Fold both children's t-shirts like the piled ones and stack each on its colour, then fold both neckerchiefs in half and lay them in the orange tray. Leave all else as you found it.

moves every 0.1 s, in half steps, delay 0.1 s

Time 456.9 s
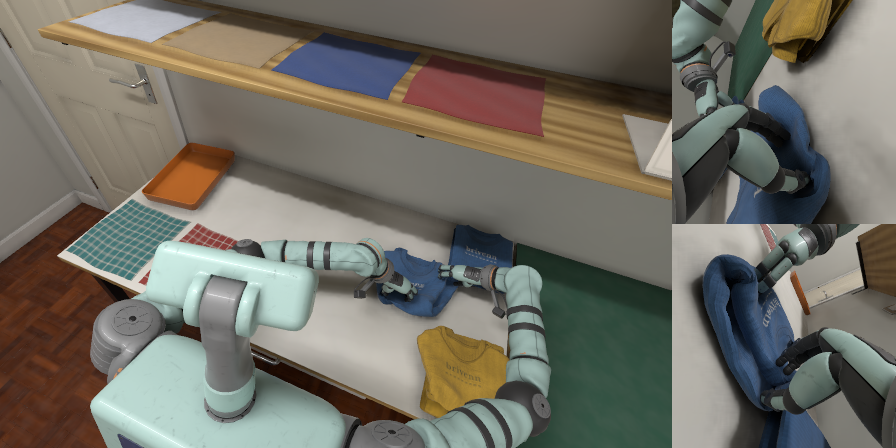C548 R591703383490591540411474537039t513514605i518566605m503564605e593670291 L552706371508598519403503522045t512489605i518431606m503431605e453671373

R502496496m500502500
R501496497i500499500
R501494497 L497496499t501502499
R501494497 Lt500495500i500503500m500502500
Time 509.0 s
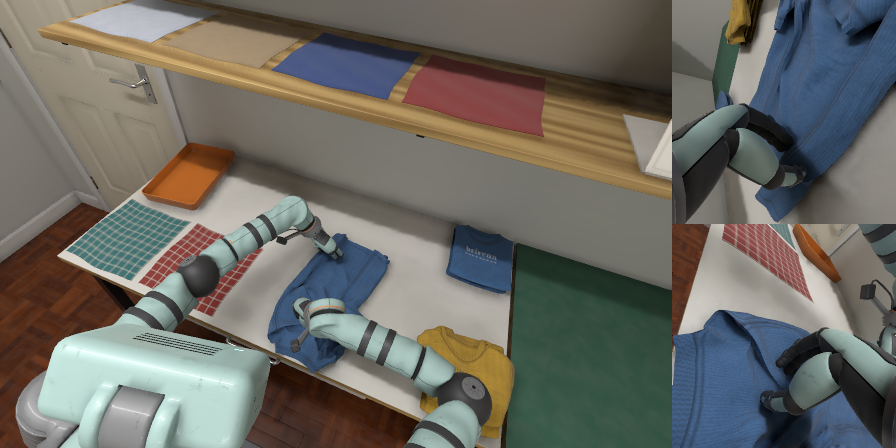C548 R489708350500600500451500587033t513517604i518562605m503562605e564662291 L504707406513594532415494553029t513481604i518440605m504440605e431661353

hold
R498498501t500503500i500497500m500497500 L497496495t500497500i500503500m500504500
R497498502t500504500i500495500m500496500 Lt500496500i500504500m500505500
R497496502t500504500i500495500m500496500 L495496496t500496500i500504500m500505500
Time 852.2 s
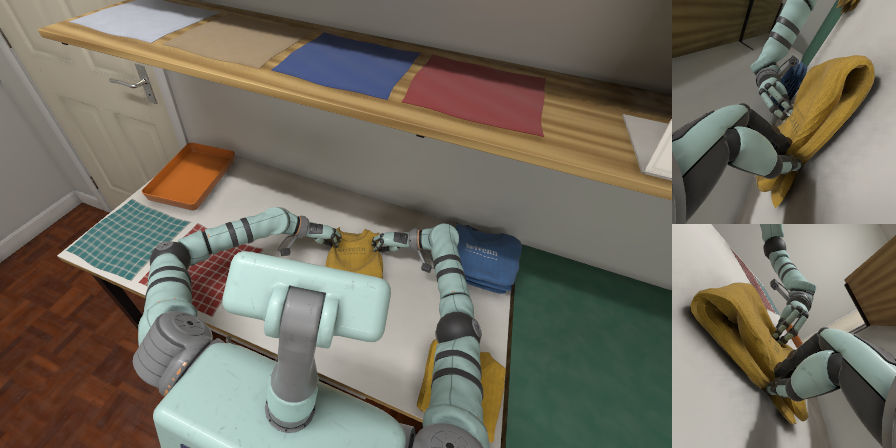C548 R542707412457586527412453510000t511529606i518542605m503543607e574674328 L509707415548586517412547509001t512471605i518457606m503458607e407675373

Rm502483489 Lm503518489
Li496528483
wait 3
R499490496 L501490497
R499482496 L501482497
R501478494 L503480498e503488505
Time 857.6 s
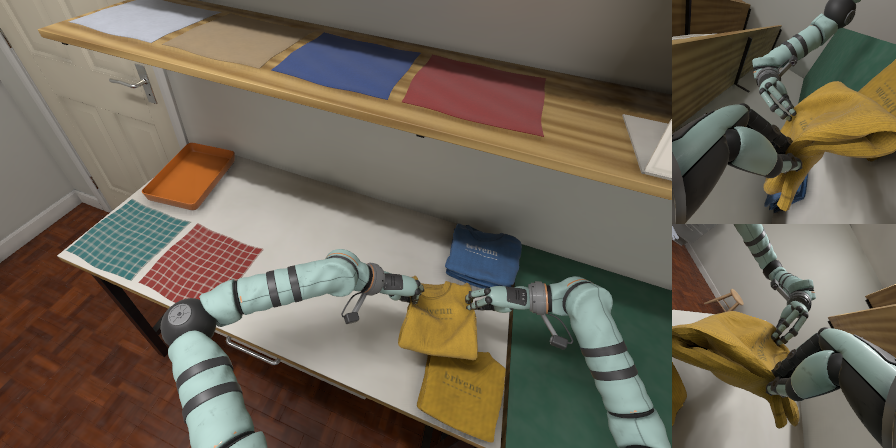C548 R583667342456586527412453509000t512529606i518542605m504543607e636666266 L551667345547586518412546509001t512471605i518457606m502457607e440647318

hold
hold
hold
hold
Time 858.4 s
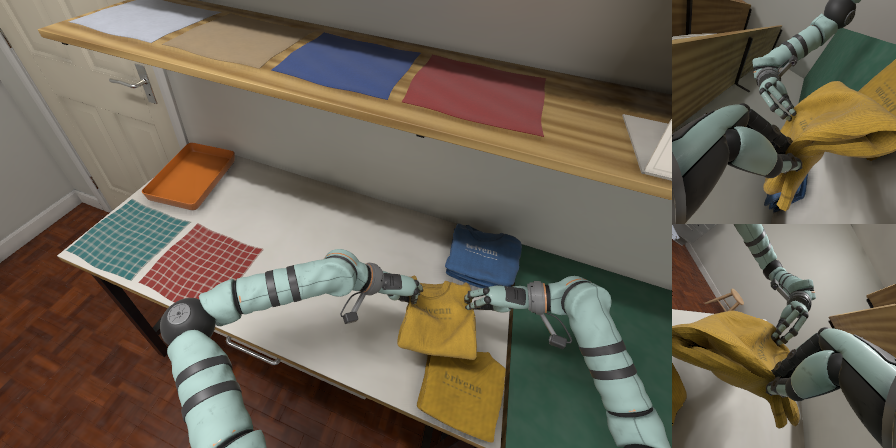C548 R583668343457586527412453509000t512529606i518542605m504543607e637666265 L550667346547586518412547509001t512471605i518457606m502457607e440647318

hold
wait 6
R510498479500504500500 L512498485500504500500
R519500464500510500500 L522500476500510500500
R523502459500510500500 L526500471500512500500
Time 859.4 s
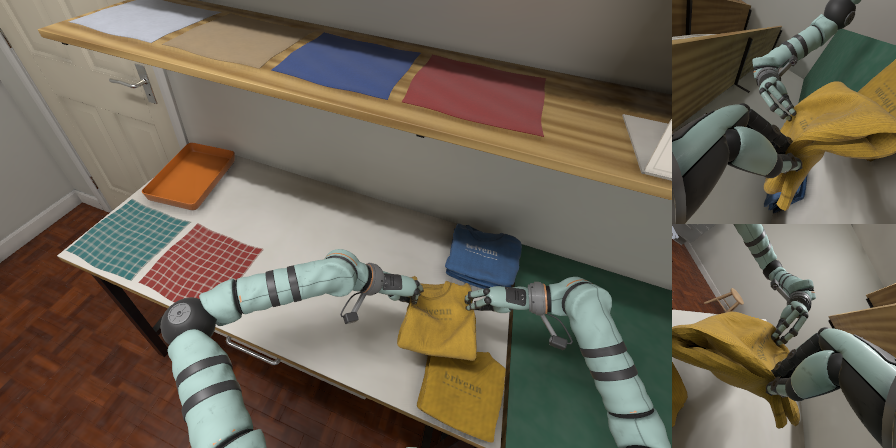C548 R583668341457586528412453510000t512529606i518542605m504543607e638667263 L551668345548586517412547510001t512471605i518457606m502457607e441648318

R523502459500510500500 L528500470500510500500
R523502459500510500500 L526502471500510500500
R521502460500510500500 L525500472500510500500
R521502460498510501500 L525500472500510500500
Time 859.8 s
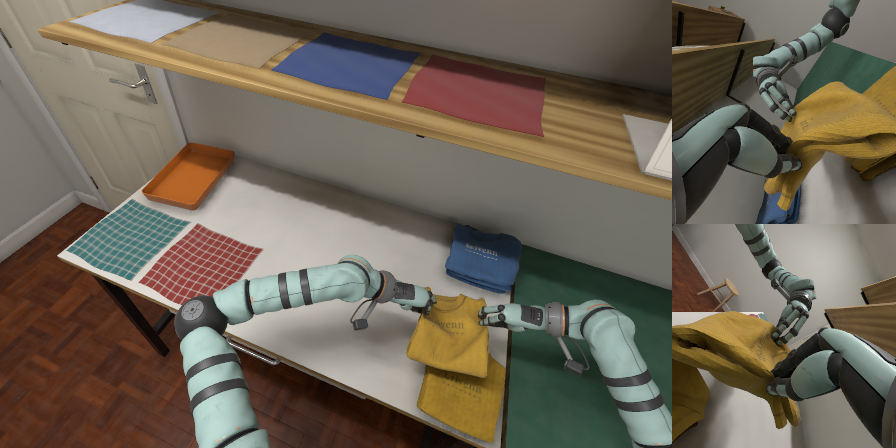C548 R589669331460586532414453519000t512529606i518542605m504543607e648671251 L557669338549586512413546518001t512471605i518457606m502457607e447650322

R521500460498510501500 L525502472502512499500
R521502460500508500500 L525502472502512499500
R521502460500508500500 L525500472500510500500
R521500460500510500500 L525500472500510500500
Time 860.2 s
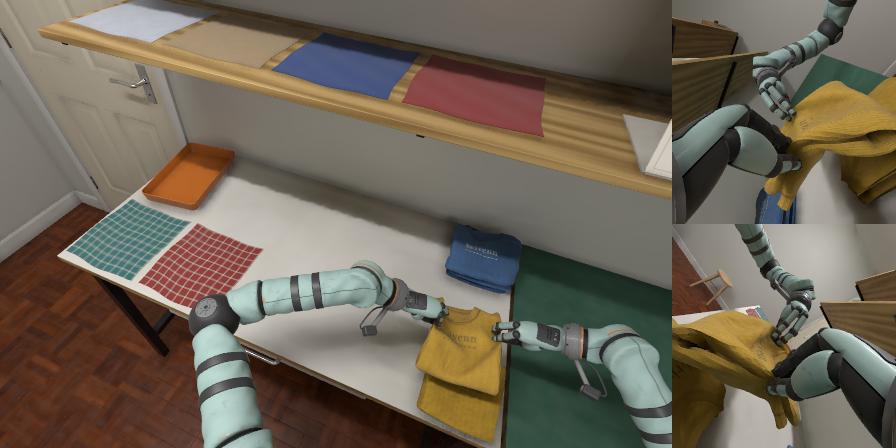C548 R594670324463586535415453525000t511529606i518541605m504543607e652672243 L562669333550586509415547525001t512471605i518457606m502457607e450652323

R521500460500510500500 L525500472500510500500
R521502460500510500500 L525502472500510500500
R519502464498510501500 L524502475500510500500
R512500478 L513500484
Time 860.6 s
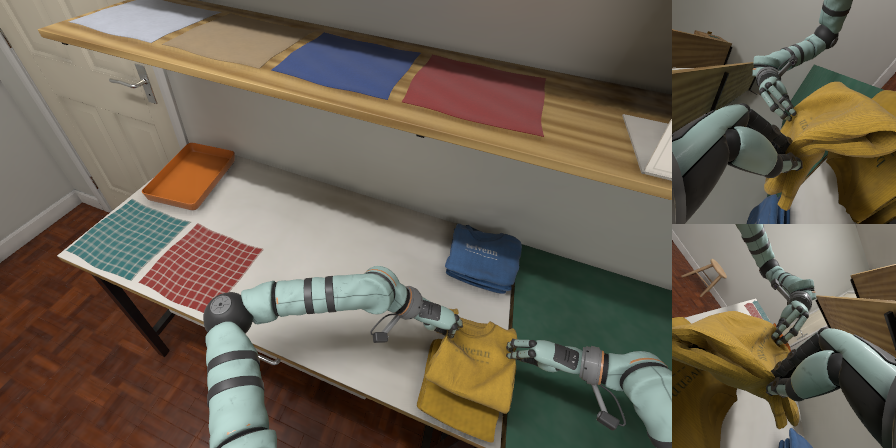C548 R600671314466586538418453533000t511529606i518541605m504543607e658673229 L569671327550586505417546532001t512471605i518457606m502457607e458654326

L503498493500502500500
hold
R496496498 L497496499
R498496497
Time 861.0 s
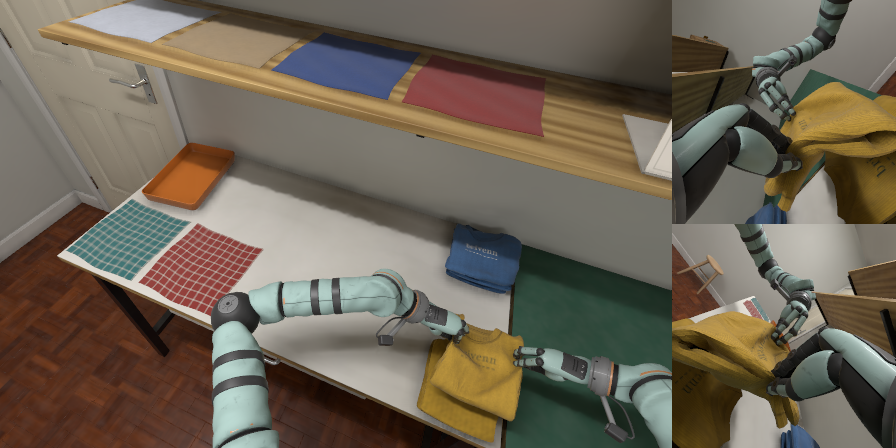C548 R601671313466586538419453534000t511529606i518541605m504543607e658673228 L570671325550587504418546533001t513471605i518457606m502457607e458654326

hold
hold
hold
R498498501 L496498498
hold
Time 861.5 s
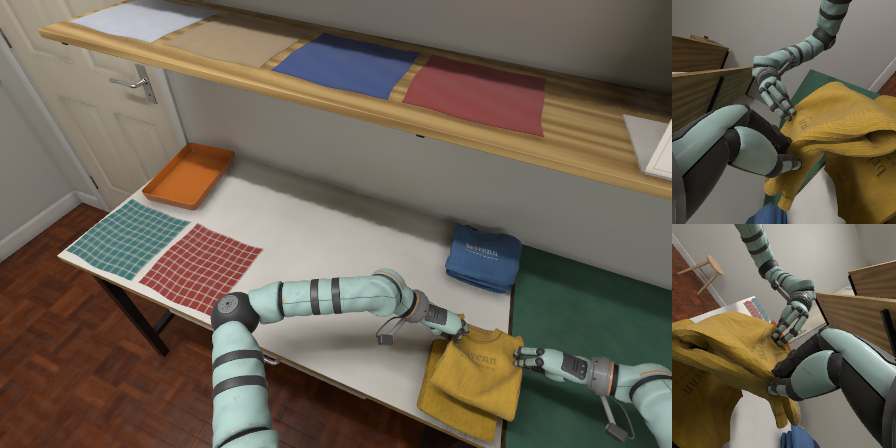C548 R601671313466586538419453534000t511529606i518541605m504543607e658673228 L570671326550586504418546533001t513471605i518457606m502457607e458654326

hold
L499496498
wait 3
R497512492503500498500 L497512492503500498500
R496526486506500498500 L496528486505500497500
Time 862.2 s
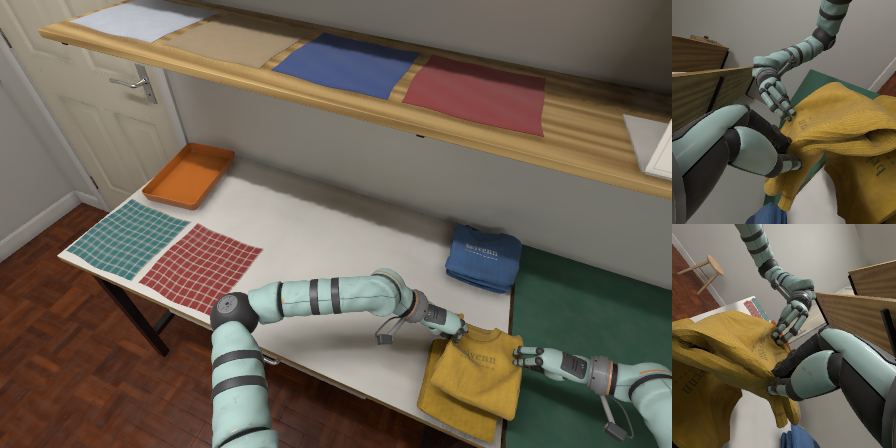C548 R601671313466586538418453534000t511529606i518541605m504543607e658673228 L570671325550586504418546533001t513471605i518457606m502457607e458654326

R496532486506500498500 L495532484505500497500e495516496
R496532486505500497500 L496530486505500497500
R497532485505500497500 L496532486506500498500
R496530486506500498500 L497532485506502498500
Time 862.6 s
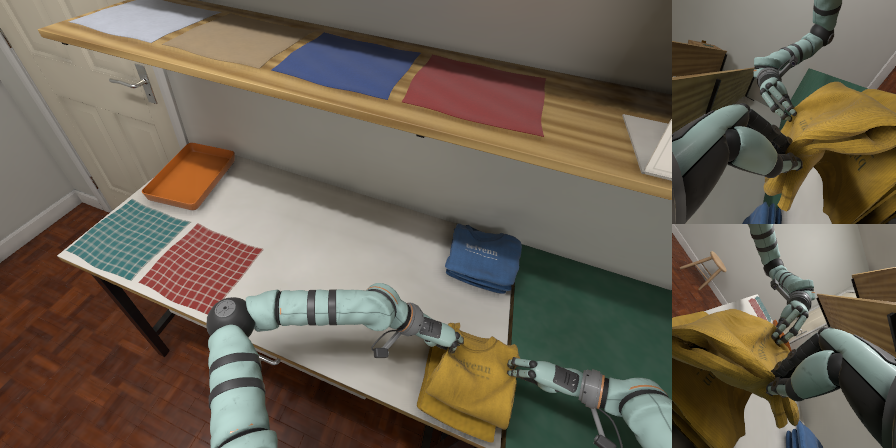C548 R600679310468585542418453531000t511529606i518541605m504543607e657678224 L569679323552585507419547535001t513471605i518457606m502457607e456658325

R497524492 L499524491
R499518498 L498516497502500499500
R500514500501500497500 L499514498
R499514498 L499514498502500499500
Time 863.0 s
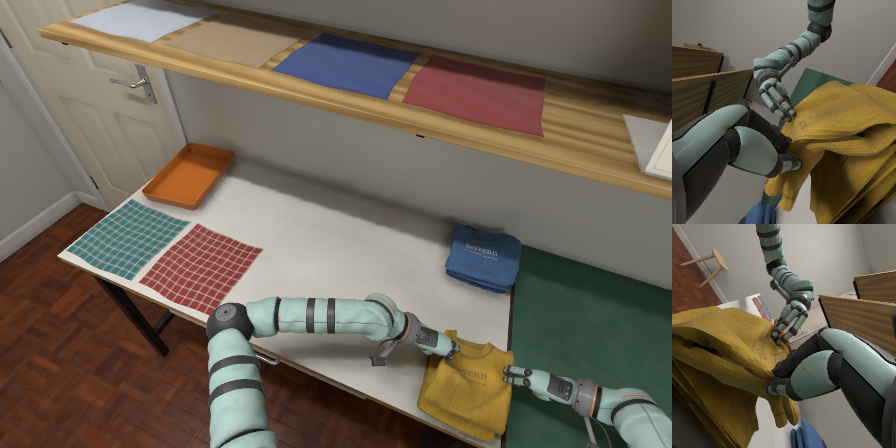C548 R600685309468584544417453530000t511529606i518541605m504543607e656683221 L569685322553584509419547537001t513471605i518457606m502457607e455661324

R499512498502500499500 L500512500
R500512500 L500512500
R501512504 L501512504
R503510508 L503510508
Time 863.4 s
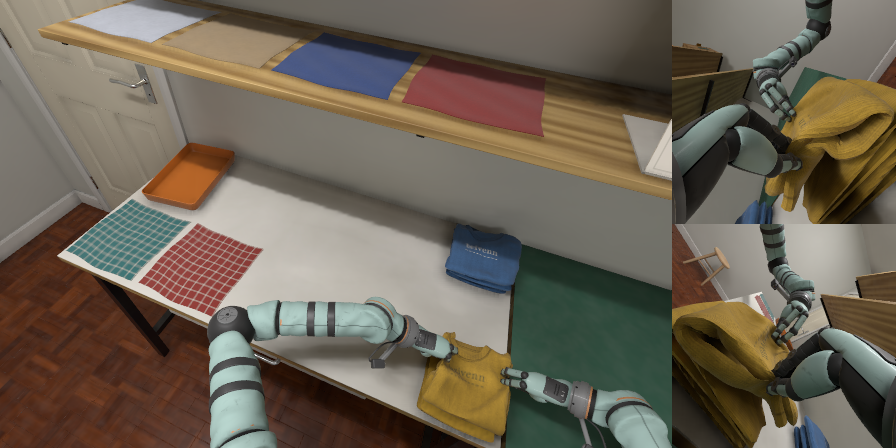C548 R600688310469584545417453530000t511529606i518541605m504543607e655685220 L569688322553584510420547537001t513471605i518457606m502457607e455664324

R504508509 L503510508
R503508508 L503510508
R503510508 L504508509
R504510509 L504508509
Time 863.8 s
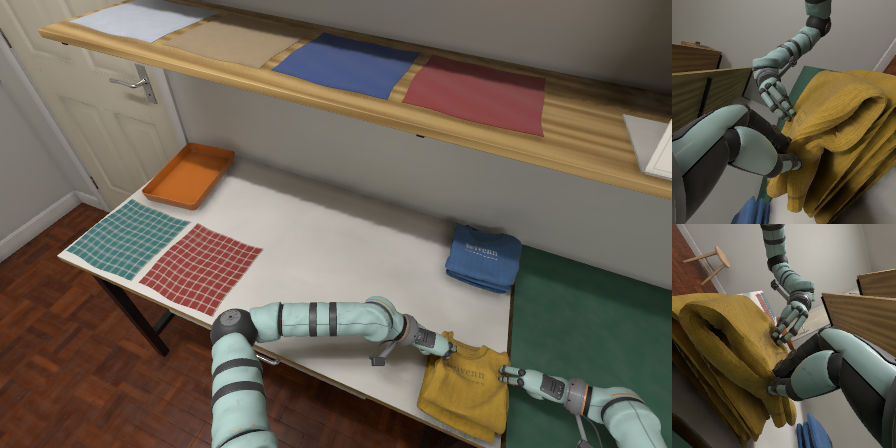C548 R601691312469584545417453530000t511529606i518541605m504543607e654686221 L570691325553584510420547537001t513471605i518457606m502457607e456666323

R503508508498500501500 L503510508
R503508508 L503508505498500501500
R503508508497500502500 L503506505497500502500
R502506506 L502506506497500502500
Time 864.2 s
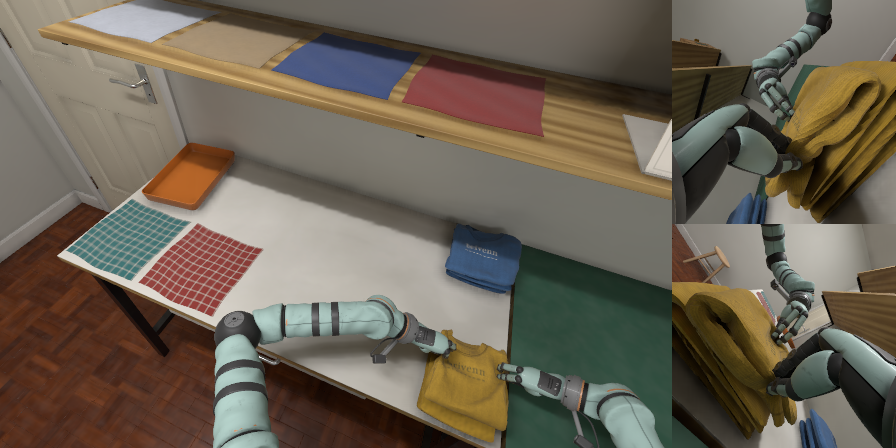C548 R602694314468584544417453530000t511529606i518541605m504543607e653688222 L571694327553585509419547536001t513471605i518457606m502457607e458668323

R499502503497502499500 L501504504
hold
R499498498500500500500
hold
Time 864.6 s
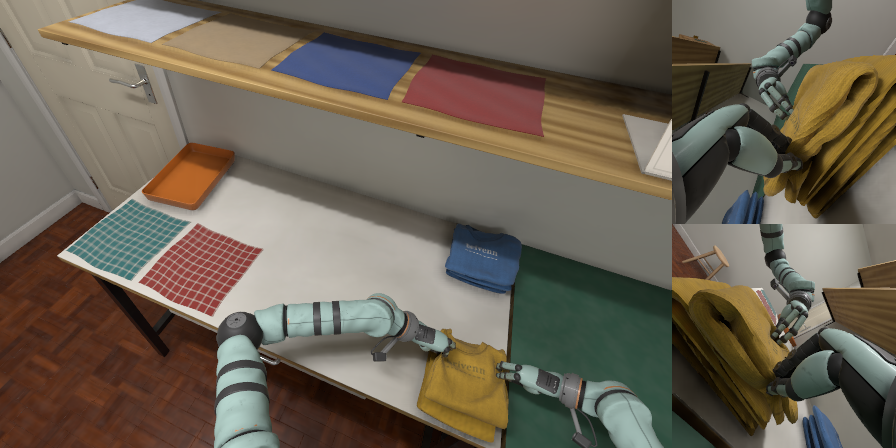C548 R602695315468585542418453532000t511529606i518541605m504543607e653688223 L572695328552585507419546536001t513471605i518457606m502457607e459669323

hold
hold
R499496498
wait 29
R499502498498500501500 L498500497498500501500
R498504497497500502500 L498504494496500501500
R497506495497500502500 L498506494496500501500
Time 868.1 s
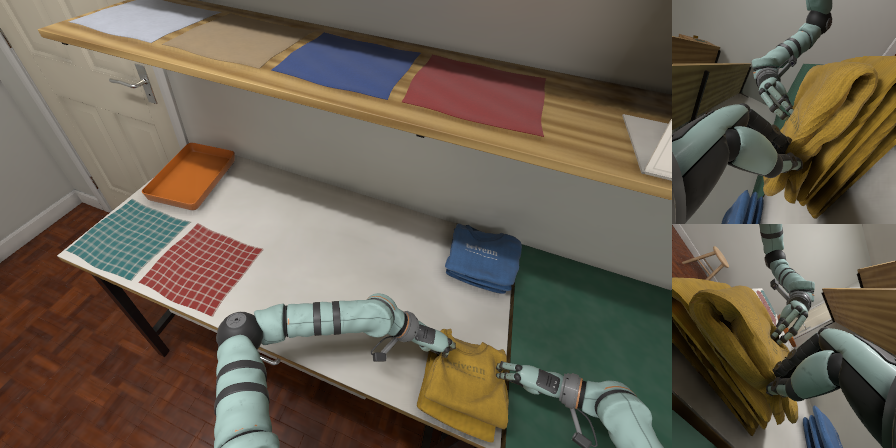C548 R602695315468585542418453532000t511529606i518541605m504543607e653688223 L572695327552585507419546536001t513471605i518457606m502457607e459669323

R497506495496500501500 L497506495497500502500
R497506495 L497506495
R498506494498500501500 L498508494498500501500
R497508492 L497508492
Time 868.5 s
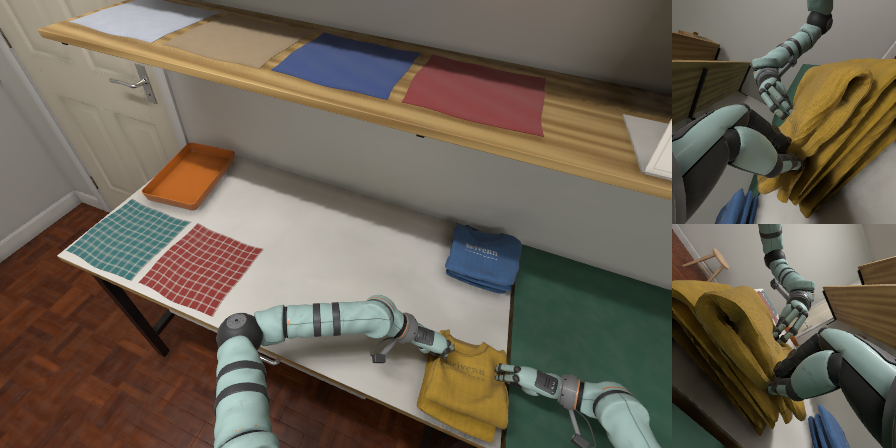C548 R602697314467586540418453533000t511529606i518541605m504543607e653688223 L571697327551586505418546534001t513471605i518457606m502457607e459670323

R496510493497500499500t508544473 L497510492497500502500
hold
L499508496498500501500
hold
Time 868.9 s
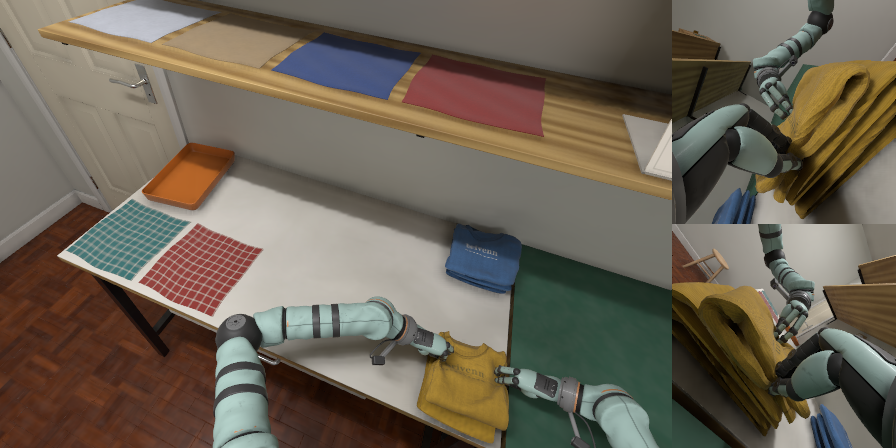C548 R602697313467586539419453534000t509530605i518541605m503544607e653688222 L571697326551586504418547533001t513471605i518457606m502457607e459670323

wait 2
R501508497t509542474i496474484m501483489 L499510498t506458475i496528484m503518489
R503510498t506528487i498487493m500494495 L496510501500502500500t504471486i498515492m502506494
R505510497t504499498i500511500m500513499 L493512500t501499498i500491500m501484500
R505510497499500498500t503479500i500523501m500522499 L496512501501500504500t500519499i500476499m500477499
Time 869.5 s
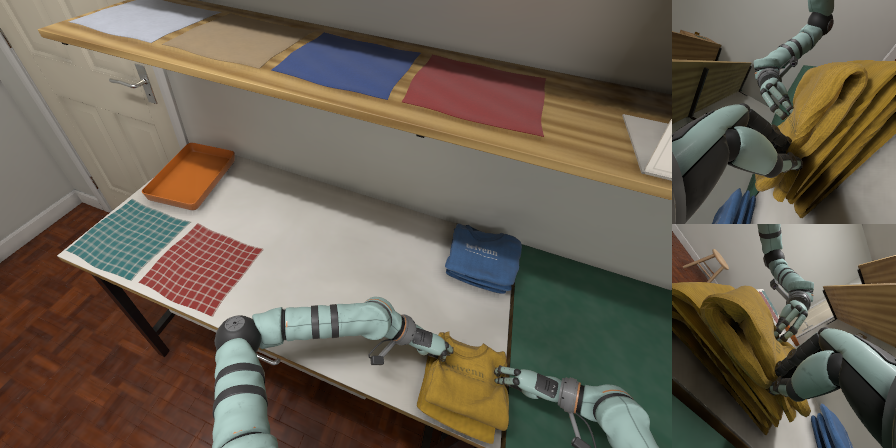C548 R602698313466586539419453534000t509532605i518543606m503546607e653688222 L570697326551586504419547534002t513469605i518455606m503455607e458671322

R503508498495500489500t504474500i499527499m501519498 L496508501503500512500t500525500i500477499m500480499
R502504499491500479500t504471500i499524498m500515499 L497504499509502521500t500529500i499478498m500485498
R503502498491500479500t504474500i499517497m500507500 L496504501509500521500t501528499i499488498m500493499e517458515
R503496498494498483500t500494500 L494504502508500519500t502526499i500498500
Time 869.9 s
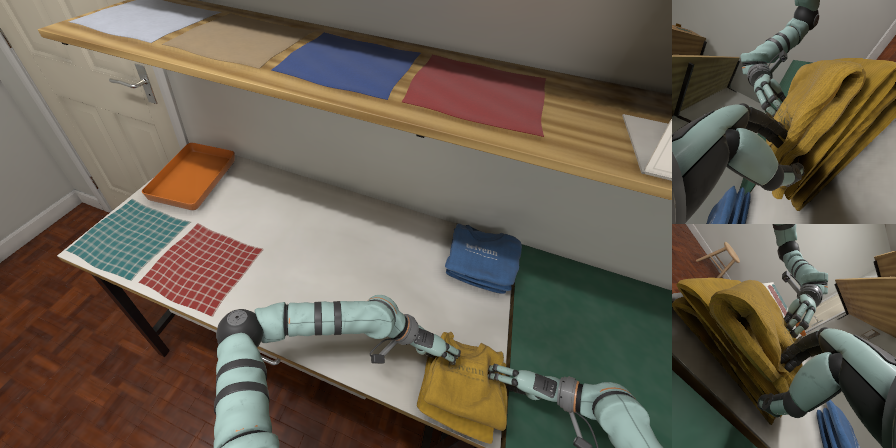C548 R604699312475590535414463536049t513508604i517571605m503568605e654686223 L569699326542590507414537536042t512485604i517429605m503432605e459667324

R502494496493500486500t499503501 L493494500507500514500t501504500i500503501
R501496494494500487500t499506501i500501500 L493494500505500511500t500493501i500505501
R502496496496500491500i500499500 L493498500504500509500m500501500
R503498498497500492500i500497501m500498500 L494500502504500509500t500494501i501504500
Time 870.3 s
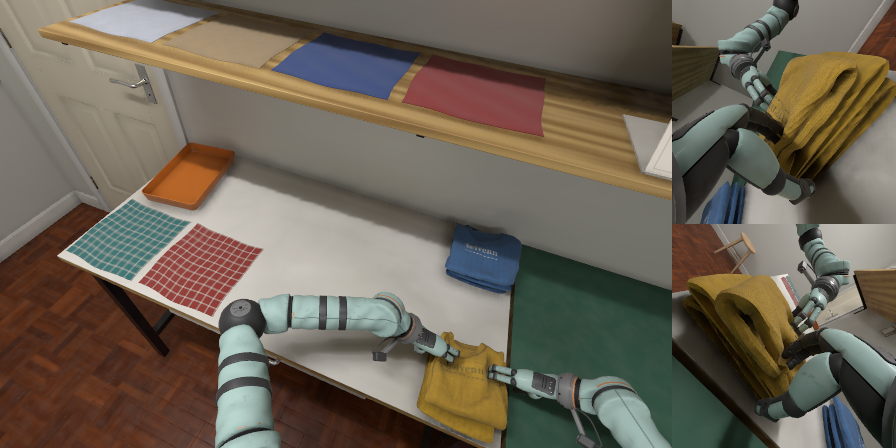C548 R605699312485594531411473537054t513508605i517577603m503571606e656680225 L568699327533594511411527537053t513495604i517428605m503430605e461660326

R503498498497500492500i500494502 L494498502504500509500i501505500
R505498497497500492500i501493502m500498499 L494500502503500508500
R505500497496500493500i501493501m500497499 L493502500502500506500i500506500
R505500497497500495500i501493500 L491502501503500505500i500507500
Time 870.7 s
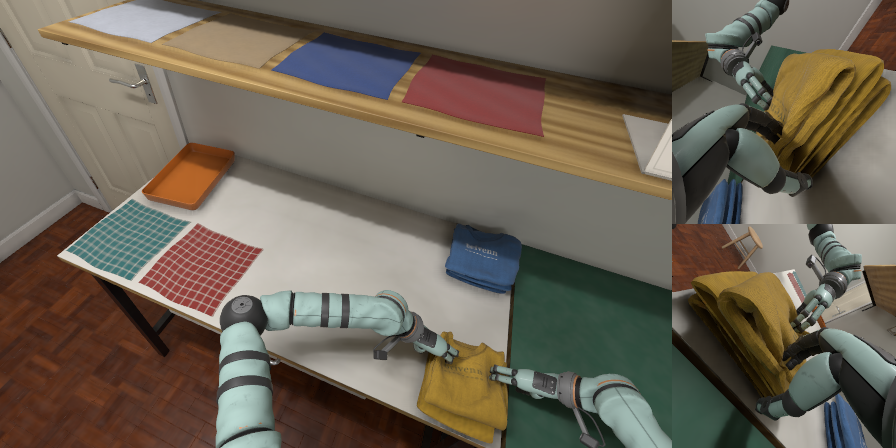C548 R606699311490595529410479537051t513509605i517574605m503570605e657678226 L567699327528595513410521538050t513491605i518428605m503430605e462658326

R505502497498500494500m501498500 L492502503503500505500
R505500497498500494500i500492500 L494502502502500506500i501508500
R505494497i500491501 L494496502i501509500m500502500
R505488497i500490501 L492490503
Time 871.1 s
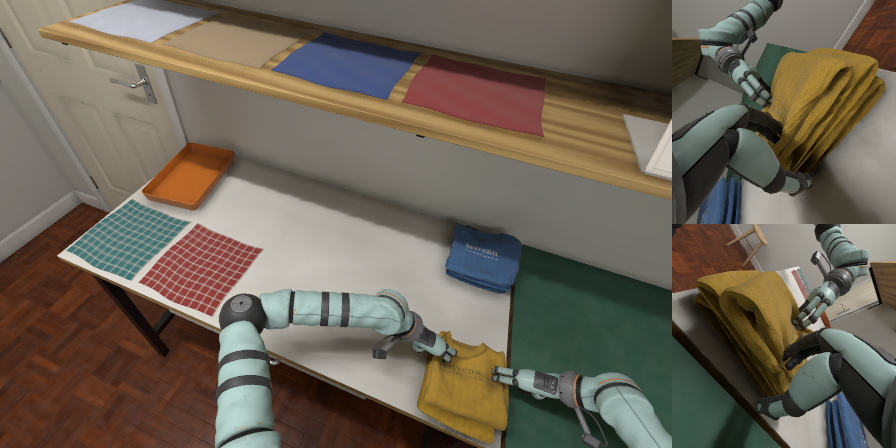C548 R607698311493596528409482538050t513509605i518573605m504569605e658676226 L566698328525596514409518538049t513491605i518428605m503430605e462656327

R505480497i501492500m500499500 L492480503501500502500i500509500
R507470496i501494499m499500500 L491470501m500500501
R506460494m499501500 L490460499m500499500
R506454494i500504500 L491454501i500496500
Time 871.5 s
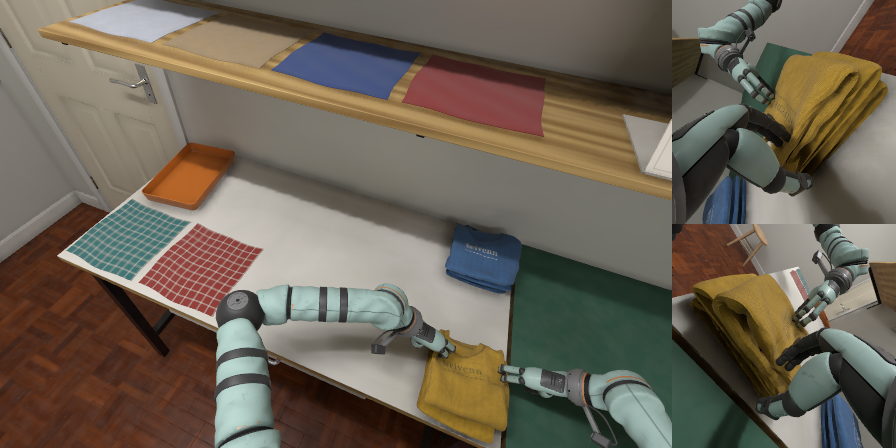C548 R609694310493596527409483538044t513509605i518563605m504568605e659673226 L564694329524596514409517538044t513491605i518437605m503431606e461654327

R508452495i499506500 L491450501i500494500
R508454495 L489454502
R505470497 L494470502
Ri500501500
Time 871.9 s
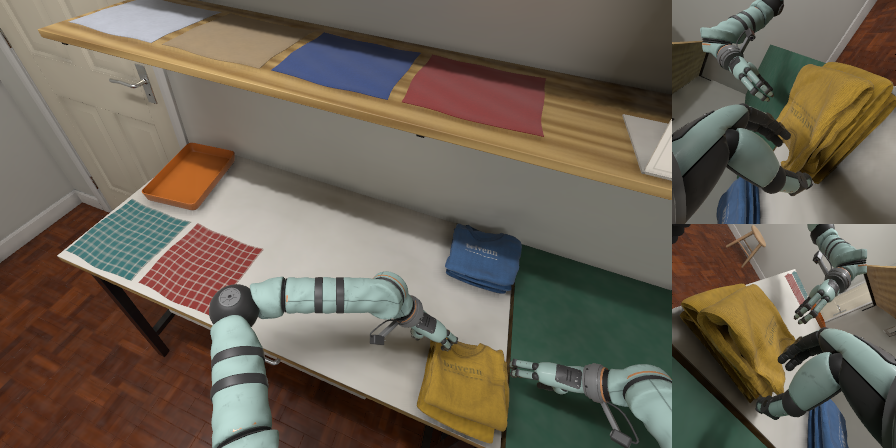C548 R611684309493596528409483538047t513509605i518569605m503569605e660667226 L562684329524596515409517538047t513491605i518432605m503431605e459648326

L499498498
hold
hold
hold
R508488495496506498500t500503500i500498500m500499500 L518498484497500507500t500497500i500502500m500501500
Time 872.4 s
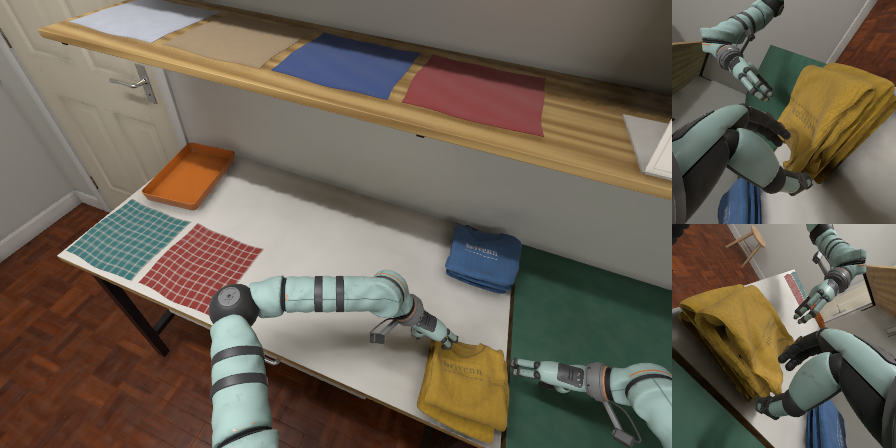C548 R611684310493596527409483538047t513509605i518569605m503569605e661666226 L562684329524596514409517538047t513491605i518431605m503431605e459648326

R519480492494512494500t501512499i500492500m500496500 L535500470493498514500t500490499i499506499m500503499
R523478492494512494500t500504499i500497500m500498500 L542500465491498515500t500496500i500503500m500501500
R523478492494512494500t500498500i500501500m501500500 L542500465491500515500t500502500i500499500
R523478492493512493500m500501500 L540500467491500515500
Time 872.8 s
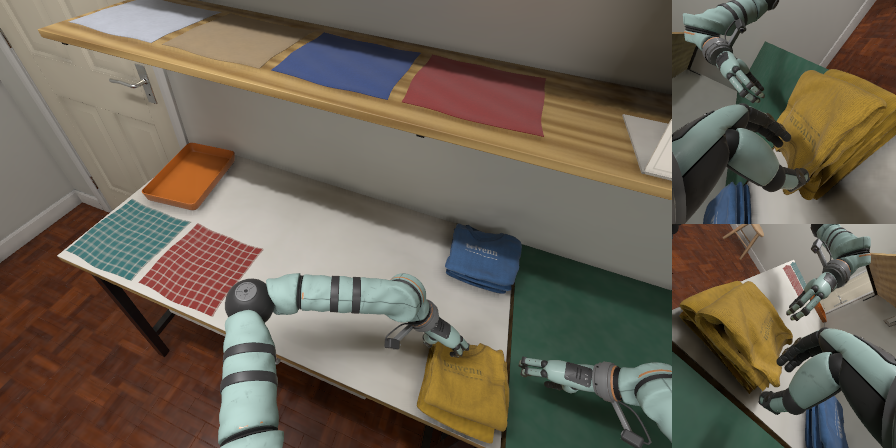C548 R614681308498597524411487544037t513516604i518564605m503566605e662662225 L568684324516598510408511537038t513485604i518435605m503433605e468645328

R522476493491512494500 L539500465491498515500
R522476493492514495500 L539498465491498515500
R522476493494514494500 L539500468492500513500
R514480496496514498500 L527510475495500508500
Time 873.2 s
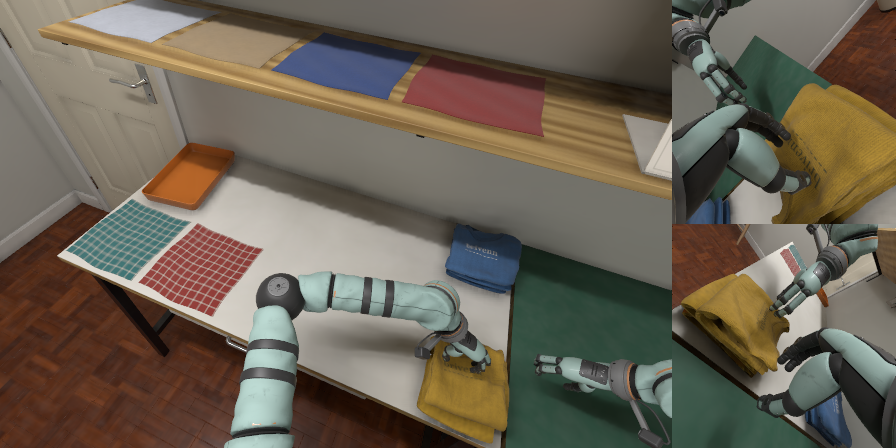C548 R620676307504598518416494554043t513512605i518567605m503567605e663656223 L577685317503600503406502535044t513489604i518433605m503432605e482642329

R508480497497516502500 L512520482
R503480498495518503500 L504526488e512512500
R502480499498516504500 L503524491499500498500
R500486500499510503500 L503518493
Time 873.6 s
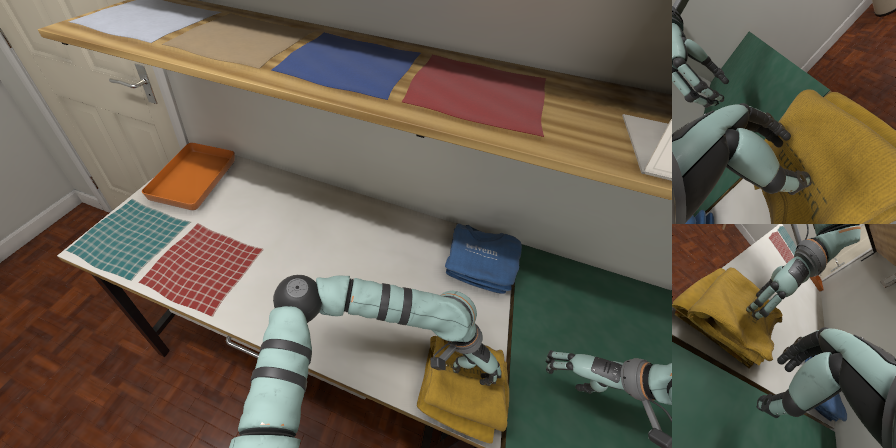C548 R623673306506599514423496564044t513511605i518567605m503567605e664651222 L582689313499600500406499535044t513489604i518433605m503432605e488643329

L499514496
L497512499
L497512499
L497512499
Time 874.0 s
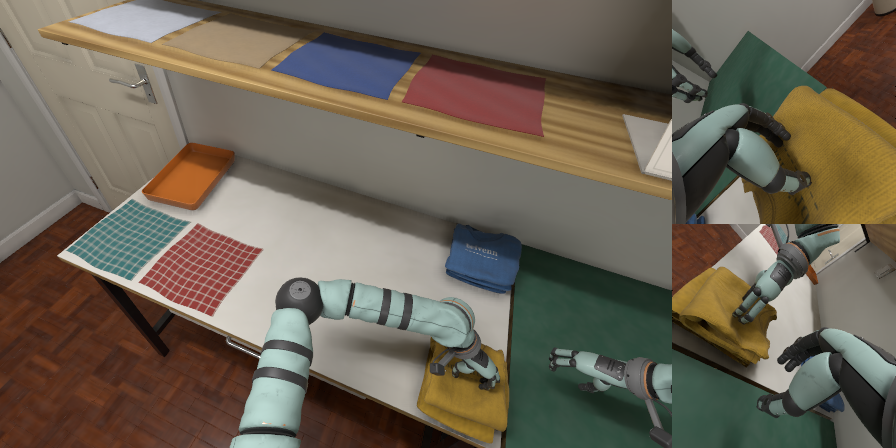C548 R623671306505599513426495567044t513511605i518567605m503567605e664650221 L583694312500600500406500535044t513489604i518433605m503432605e489646329

L497512499
Lm500501500
Lt499500500i500499500
hold
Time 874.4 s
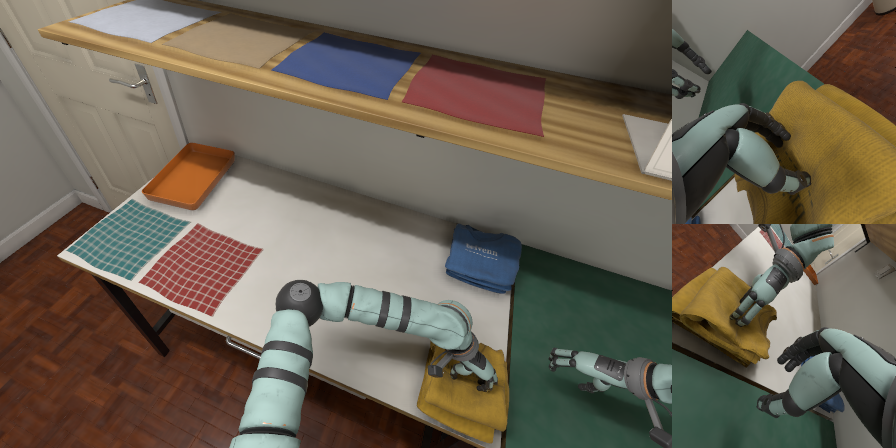C548 R623671306505599513426495567044t513511605i518567605m503567605e664650221 L582696312500600500406500535044t513489604i518433605m503432605e489647329

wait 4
R496498501
hold
R497496499 Li500498501
hold
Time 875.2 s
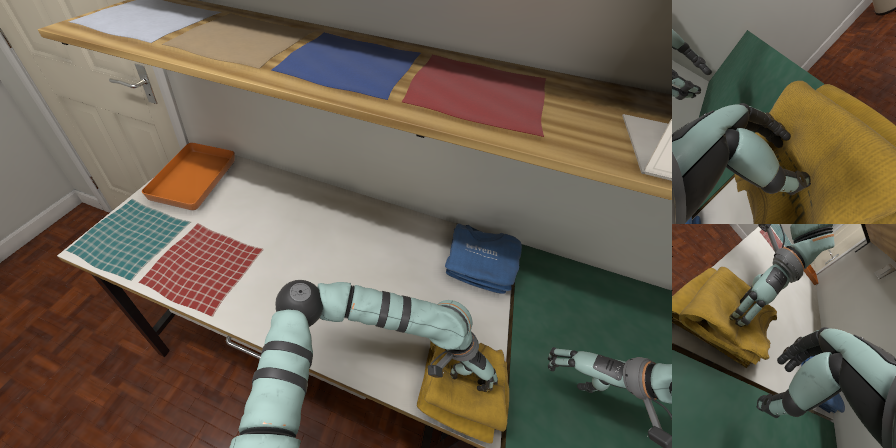C548 R623671307505599513426495567044t513511605i518567605m503567605e664650222 L582696312500600500406500535044t513489604i518432606m503433605e489647329

Lt500501500m500499500
Lt500507500i500492500m500493501
Lt500514500i500485499m500485500
Lt500516499i500483498m500484499
Lt500514499i500486498m500486499
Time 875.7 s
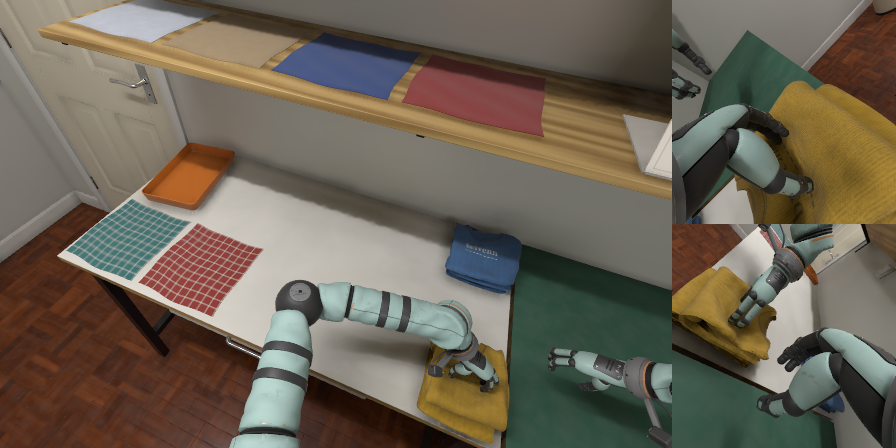C548 R623671307505599513426495567044t513511605i518567605m503567605e664650222 L582696312500600500406500535061t512497605i518423606m504424605e489647329

L498500497t500510498m500491499
Li500499500m500495500
Lt501488502i500510502m500505501
L497498499t502470501i499521502m500513501
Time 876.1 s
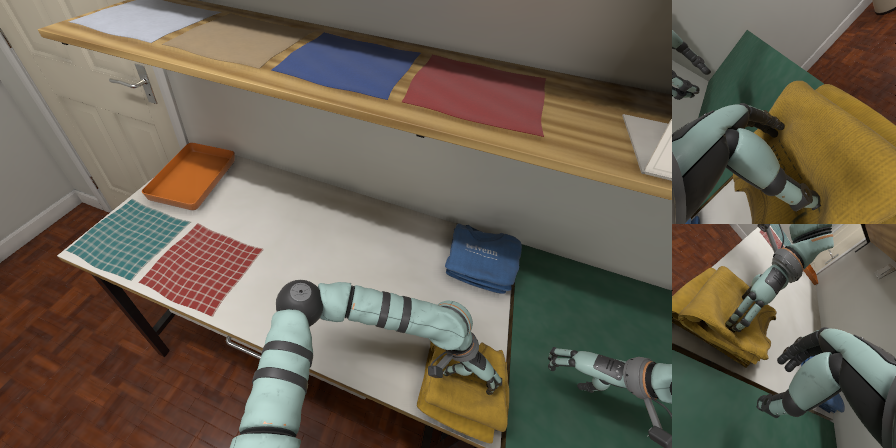C548 R623671307505599513426495567044t513511605i518567605m503567605e664650222 L583696312500600500406500535081t512507603i518414604m503413605e489647329

Lt503455496i499530501m500518500
Lt503462492i500525498m500515499
Lt502476491i500520495m500516498
Lt500490496i500514495m500517498
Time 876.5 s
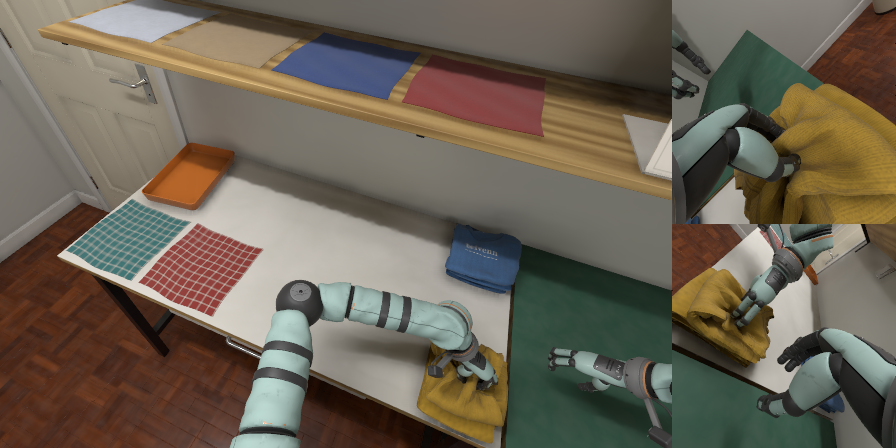C548 R623671307505599513426495567044t513511605i518567605m503567605e664650222 L583696312500600500406500535015t515465601i517442606m504432605e489647329

Lt499501501i500508498m500510500
Lt499504502i500505499
Lt499504501
Lt499503501i500502500m500502500
